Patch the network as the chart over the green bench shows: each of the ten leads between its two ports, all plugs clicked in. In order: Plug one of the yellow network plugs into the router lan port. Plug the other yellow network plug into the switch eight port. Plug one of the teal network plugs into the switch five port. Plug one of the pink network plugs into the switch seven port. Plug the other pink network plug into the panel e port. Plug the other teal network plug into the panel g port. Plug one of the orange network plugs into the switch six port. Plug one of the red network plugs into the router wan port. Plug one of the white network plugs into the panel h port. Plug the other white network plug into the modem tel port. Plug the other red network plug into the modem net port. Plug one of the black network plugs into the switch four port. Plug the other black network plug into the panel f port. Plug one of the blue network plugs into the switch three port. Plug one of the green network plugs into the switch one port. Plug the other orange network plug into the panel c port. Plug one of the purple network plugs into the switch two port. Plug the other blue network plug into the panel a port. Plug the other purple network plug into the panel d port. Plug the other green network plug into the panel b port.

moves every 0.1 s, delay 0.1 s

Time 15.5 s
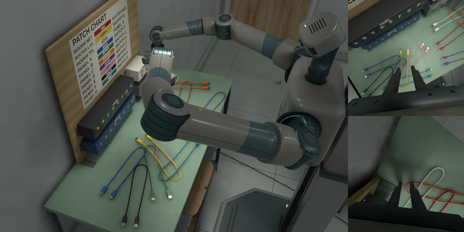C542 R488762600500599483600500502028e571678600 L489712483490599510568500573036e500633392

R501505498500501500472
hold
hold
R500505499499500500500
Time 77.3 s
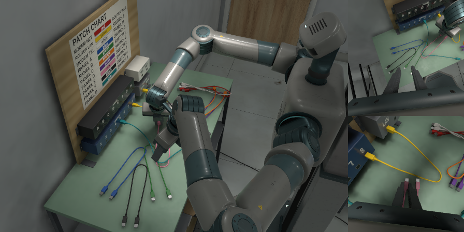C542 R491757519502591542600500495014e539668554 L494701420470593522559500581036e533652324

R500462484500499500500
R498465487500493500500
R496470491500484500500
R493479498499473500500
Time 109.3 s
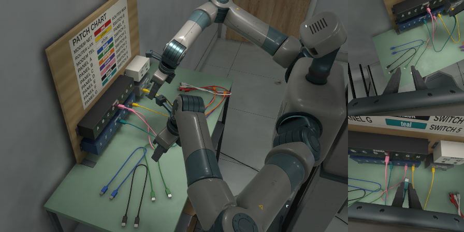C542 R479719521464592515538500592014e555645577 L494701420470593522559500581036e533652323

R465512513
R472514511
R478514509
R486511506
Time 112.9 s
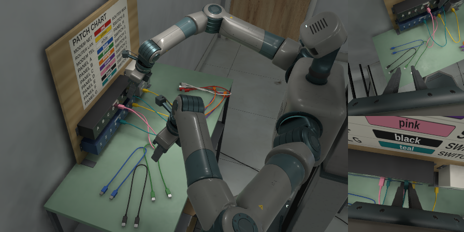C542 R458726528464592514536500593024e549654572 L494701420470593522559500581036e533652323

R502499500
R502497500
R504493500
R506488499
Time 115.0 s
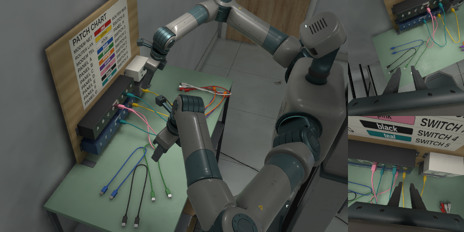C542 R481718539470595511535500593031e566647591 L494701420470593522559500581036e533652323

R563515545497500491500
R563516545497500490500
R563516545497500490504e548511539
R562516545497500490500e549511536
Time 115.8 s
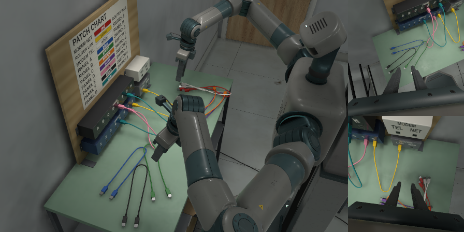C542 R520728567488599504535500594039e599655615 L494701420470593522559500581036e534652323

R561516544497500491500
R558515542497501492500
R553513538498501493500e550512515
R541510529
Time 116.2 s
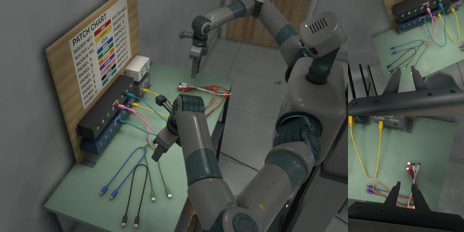C542 R539734581497600500536501593039e618661622 L494700420470593522559500581036e533652323

R529506520500500497500
R517504510
R509502505
hold
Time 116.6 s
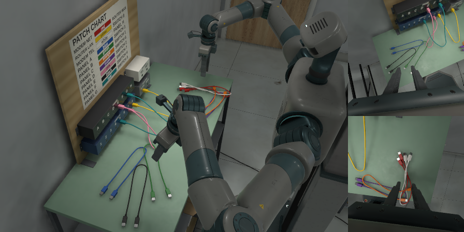C542 R549736587500600500536500593039e625662623 L494700420470593522559500581036e533652323

hold
R501499500
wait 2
R496500500500498502500
R489502500501495505500
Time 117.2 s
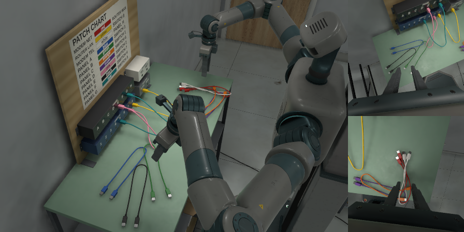C542 R549736588501600500536500593039e626662624 L494700420470593522559500581036e533652323

R477507499503489510500
R466511498504483515500
R455518498504477520500
R449523498503474523497
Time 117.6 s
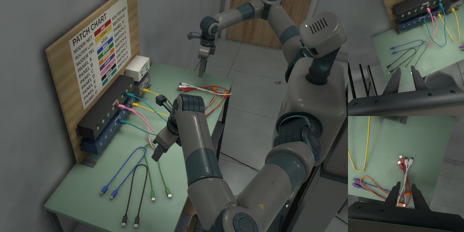C542 R541739588490599502523500597039e624664624 L494700420470593522559500581036e533652323

R451527498502474524500
R457527498500477522500
R469522499500482517500e505515502
R480516500499488512500
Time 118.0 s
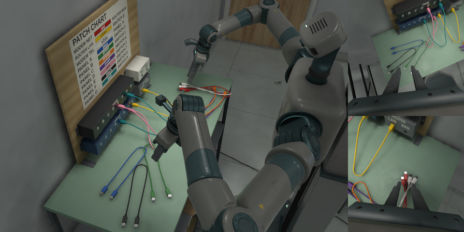C542 R526748587466594498496500600036e625671624 L494700420470593522559500581036e533652323

R489509500
R495504500500497504500
hold
hold
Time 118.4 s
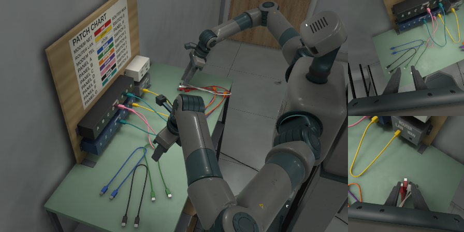C542 R522751588459591495488500599036e625672624 L494700420470593522559500581036e533651323

R500499499
hold
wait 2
R501499500 L504501505500498499500
L508503513499495498500
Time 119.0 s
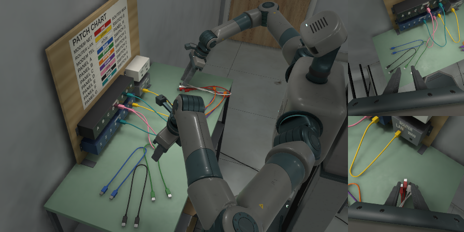C542 R521751587459591495488500599036e625672624 L494701420470593522559500581036e533651324

L515508528497490496500
L522512541496486494500e463462550
L528515554495482491500e455452569
L532518561495479489500e453451583
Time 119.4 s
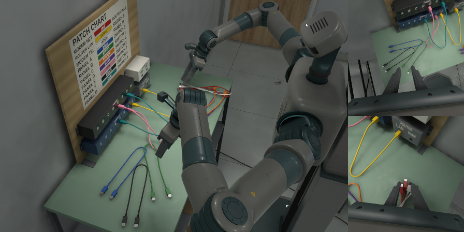C542 R521751587459591495488500599036e625673624 L499703429472595516549500587036e523641337

L535519564496478488500e455457592
L536520565496477488500e459466595
L537520566497477487500e465475594
L537520566498477487500e470484592
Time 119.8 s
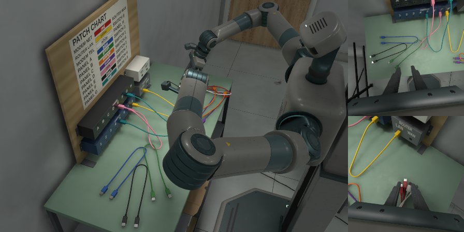C542 R521751588459591495488500599036e626673624 L509710449482598504526501596036e510628367

L536520567500477487500e476492587
L536520567501476487500e480500582
L536520566502476487500e484506576
L536521566502476487500e487511571
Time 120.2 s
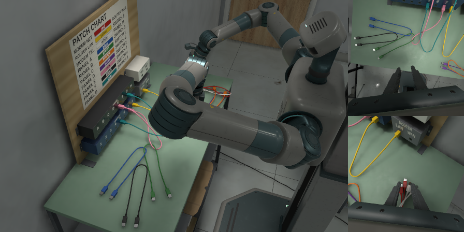C542 R521751588459591495488500599036e626673624 L521716471496600499500501600036e504625395

L535520566503477487500e490515566
L535520567504477487500e492518561
L535519567505477487500e494520557
L535519567506476488500e496521553
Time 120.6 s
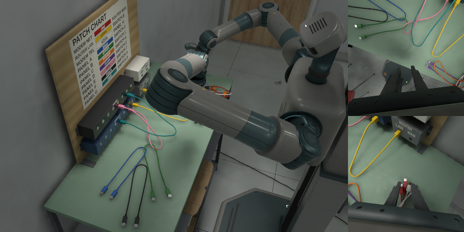C542 R521751588459591495488500599036e626673624 L533723492510600501475501597036e502629417

L535519566507476488500e498522550
L535520566508476488500e499523547
L534519567509477489500e502522546
L534519567509477489500e504521545
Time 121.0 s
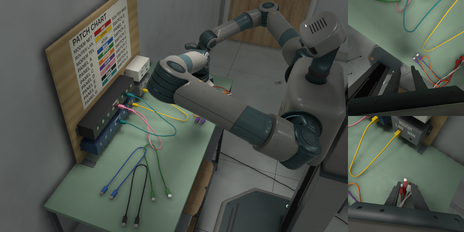C542 R521751588459591495488500599036e626673624 L545730514521597511450501587036e502636434

L534519567510476490500
L534519567510476490497
L534520566511477491500
L533521565511478492500e521508550
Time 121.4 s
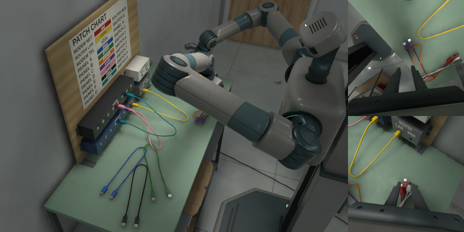C542 R521751588459591495488500599036e626673624 L556737535527593526430501571033e506641449

L530523560510481494500
L526525553508485495500
L519522539506490497500
L512517526
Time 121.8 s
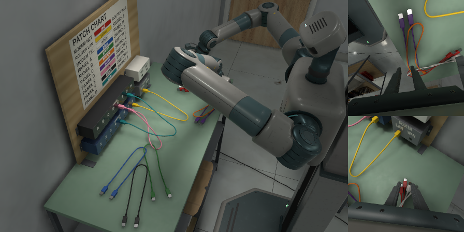C542 R522751588459591495488500599036e625673624 L566745554527588539417501556033e514643465

L506510514
hold
hold
hold
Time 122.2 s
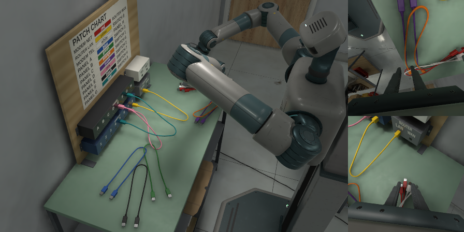C542 R521751588459591495488500599036e625673624 L569749559527587542415501553033e516644468

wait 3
L501499498
L500499497
hold
L500499497
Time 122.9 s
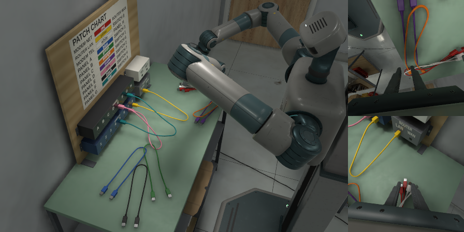C542 R521751588459591495488500599036e625673624 L568749559527587542415500553033e516644468

hold
hold
hold
R497502497500498500494 L502504502501499500497
R493507496500496501484 L504509505501497500490e502511508
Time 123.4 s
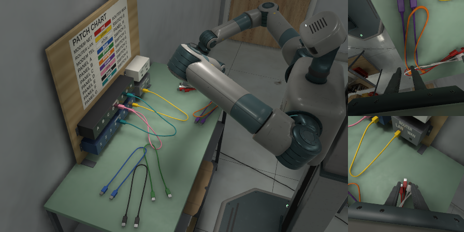C542 R521751588459591495487500599031e625673624 L568749559527587542415500553030e516644468

R487513494499494501500 L507516510501496500500e502521513
R483519494499493501500 L509521514501495500500e501530515
R483521493500494501500 L508523515e499537514
R486521494 L507522513e497539510
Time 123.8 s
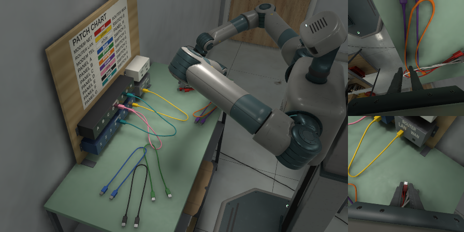C542 R516757586459591491480501598020e620675624 L571756563525586544413500549023e517651472

R491516496 L506517509e496535506
R495512497 L504511505500499501500e496529503
L503506502
hold
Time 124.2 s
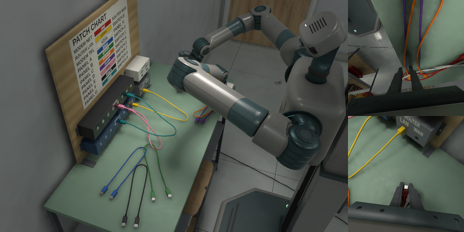C542 R514762585458591491479500598020e617676623 L572760566524587544412500548023e516660474

hold
hold
hold
R501499499500500500480 L500499499501500500477
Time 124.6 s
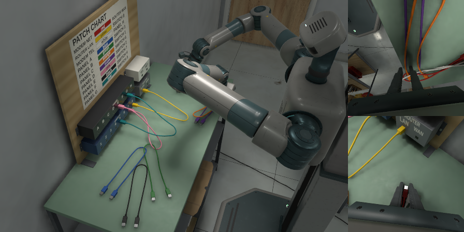C542 R514762585458590491479500598020e617677623 L572761566524587544412500548023e516661474

hold
hold
L501499499500500500500
hold
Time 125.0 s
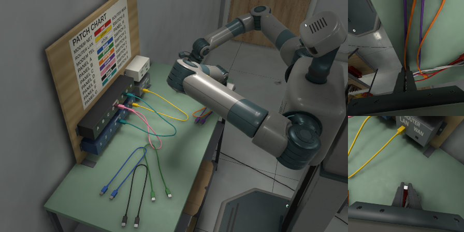C542 R514762585458590491479500598014e617677623 L572761566524586545412499548004e516661473

hold
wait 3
R500499498
hold
R500499497
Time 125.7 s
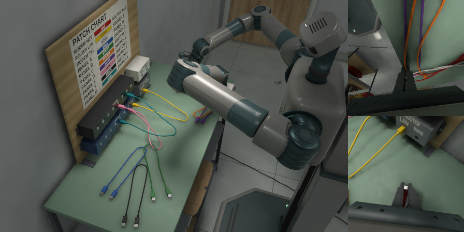C542 R514762585458590491479500598014e617677623 L572761566524586544412499548004e516661474

hold
hold
hold
hold
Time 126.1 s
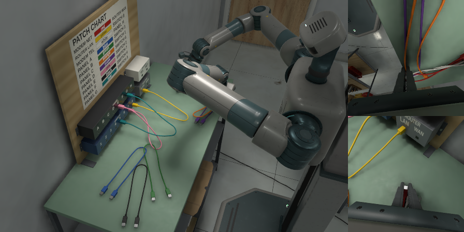C542 R514762585458591491479500598014e617677623 L572761566524586544412499548004e516661474

hold
L501497498
L501495498501500499500
L501490498503500499500
L501487499504500498500
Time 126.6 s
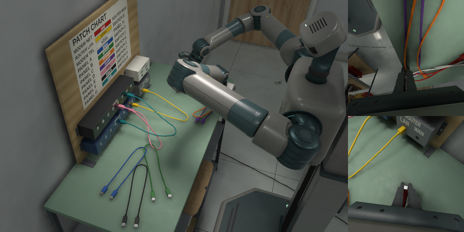C542 R514762585458590491479500598014e617677623 L572760566524586545412500548004e515661473

L501484499505500498500
L500484499505500497500
L500486498
L501490498503500498500
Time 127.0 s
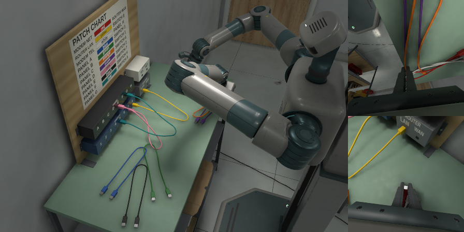C542 R514762585458590491479500598014e617677623 L572755566526583549412499548004e513660470

hold
L501496499
hold
hold
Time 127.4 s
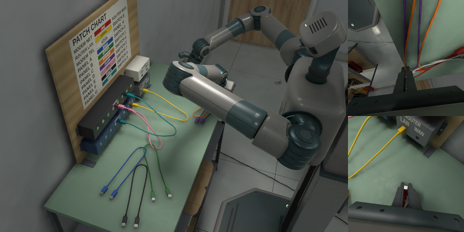C542 R514762585458590491479500598014e617677623 L572754566527582551412500548004e512660469

hold
hold
hold
L501500499502500499500
L501500499505500498500
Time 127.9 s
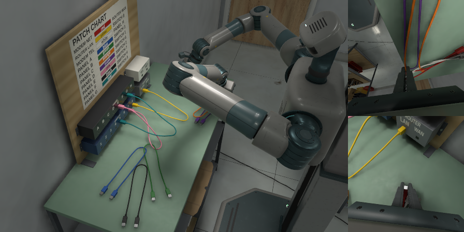C542 R514762585458590491479500598014e617677623 L572753566527582551412500548004e512660468

L501501498509500496500
L501500498512500494500
L501501498515500492500
L500501498517500491500
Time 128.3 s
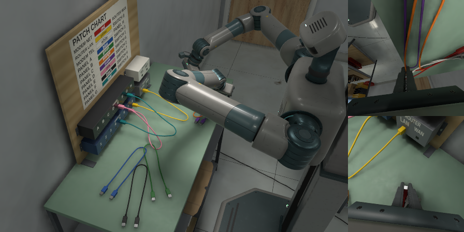C542 R514762585458590491479500598014e617677623 L572754566532574559412499547004e506669462

L501501498518500491500
L500501498517500491500
L501501499514500493500
L500500499510500495500
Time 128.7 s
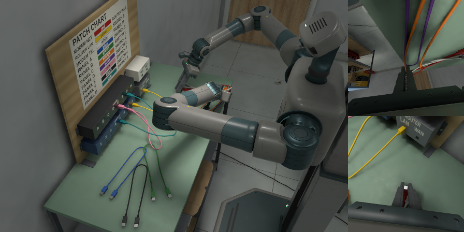C542 R514762585458591491479500598014e617677623 L572755566538559571412500548004e501690450

L501500499
hold
hold
hold
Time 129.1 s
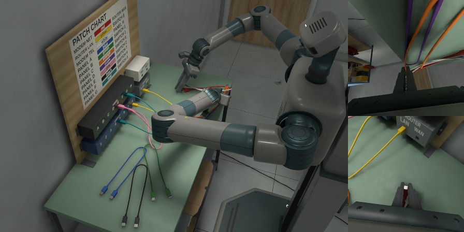C542 R514762585458590491479500598014e617677623 L572755566540554574412500548004e500696447

hold
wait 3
R499498499
R498497499
R495496499
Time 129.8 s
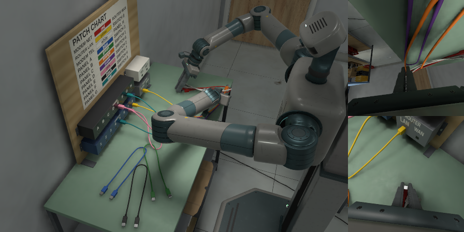C542 R513762585458591491479500598014e617677623 L572755566540554574412500548004e500696447

R492496498500501500500
R489496497500502500500
R487497497500503500500
R485498498500504500500
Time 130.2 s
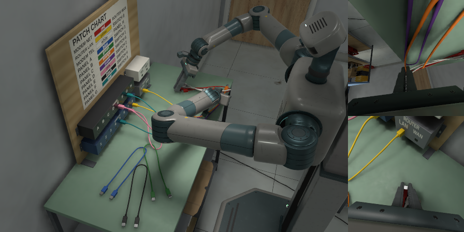C542 R511761585458591491480501598014e614676622 L572755566540554574412500547004e500696447

R485498498500505500500
R485498498e482499495
R487498498501504500500e485496495
R489498498
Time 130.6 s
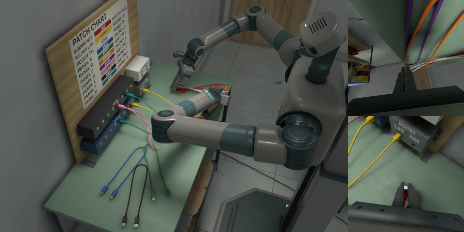C542 R506761585458591493485501599014e609676621 L572755566540554574412500547004e500696447

R493499498501502501500
R496499499
R498499499500501500500
hold
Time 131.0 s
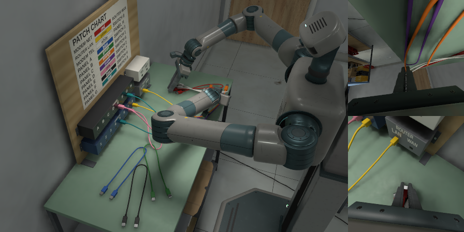C542 R503761585458590495487500599014e607675620 L572755566540554574412500547004e501696447

hold
hold
hold
hold
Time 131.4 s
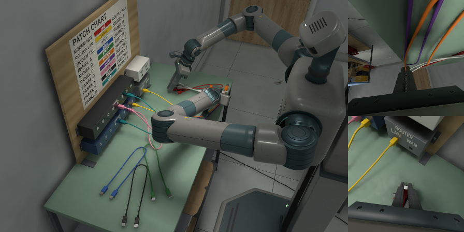C542 R503761585458591495488500599014e606675620 L572755566540554574412500547004e500696447

R496498498
R491498497
R485499496
R482499495
R485501496
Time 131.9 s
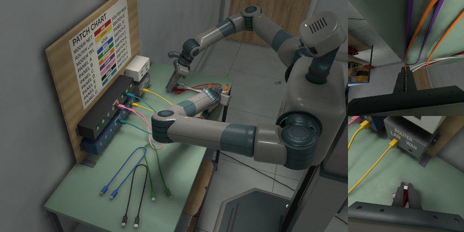C542 R500761584458591494488500599014e603676619 L572755566540554574412500547004e500696447

R490502496500500501510
R495502498500500501508
hold
hold
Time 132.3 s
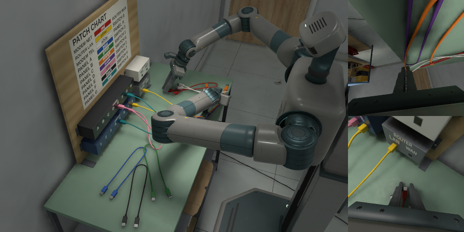C542 R496762583458591494488500599022e600676618 L572755566540554574412500548004e501696447

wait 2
R501499499
R505499499
R509499500
R513499501
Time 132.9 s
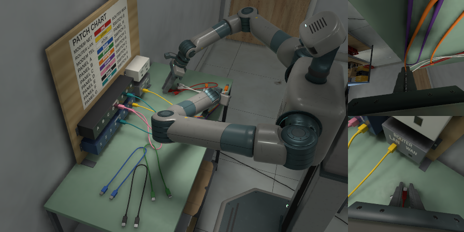C542 R497762583458590494487500599022e601676618 L572755566540554574412500548004e501696447

R516499501
R516499501
R514499501
R510499500
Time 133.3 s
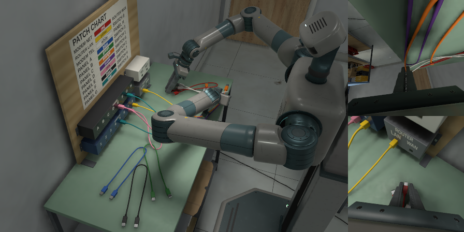C542 R502762584457590494487500599022e605676620 L572755566540554574412500548004e501696447

hold
hold
R501499499
R501499499500500499478
hold
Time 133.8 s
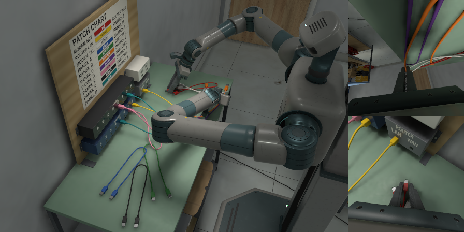C542 R503762584458590494487500599022e606676620 L572755566540554574412500548004e500696447

hold
hold
hold
hold
R500499499500500501510
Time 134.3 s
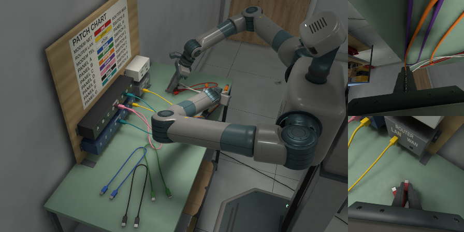C542 R503762584458591494487500599014e606676620 L572755566540554574412500548004e501696447

R500499499500500501508
hold
hold
hold
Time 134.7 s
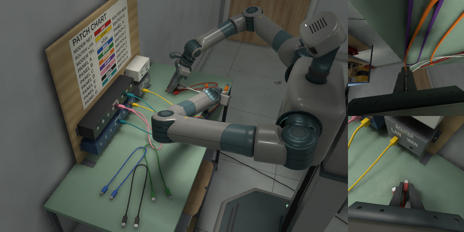C542 R503762584458590494488500599022e607676620 L572755566540554574412500548004e501696447

hold
R501499499
R503499499
R505499499
R506499499
R505499499
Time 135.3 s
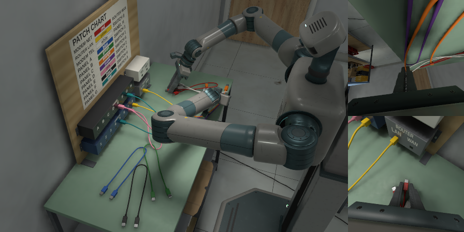C542 R504762584457590494487500599022e607677620 L572755566540554574412500548004e500696447

hold
R502499499
R502499499500500499478
hold
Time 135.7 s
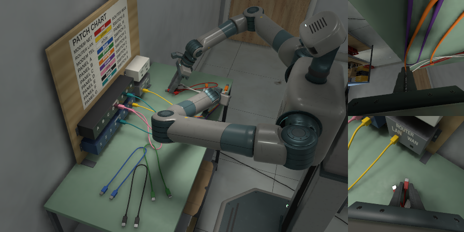C542 R504762584458590494487500599014e608677621 L572755566540554574412500548004e501696447

R501499499
hold
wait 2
R500499499501500500510
R500499499501500500509
